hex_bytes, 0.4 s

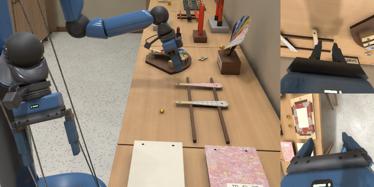R -187 442 583, 23 91 -35, -97 22 -7, 94. L 159 543 1301, 39 92 -6, 16 0 99, 36. Base. Camera 1435, 0 46 89, 100 0 0

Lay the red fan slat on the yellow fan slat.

80080080080080080000072D5C491579181A7229E7800800800
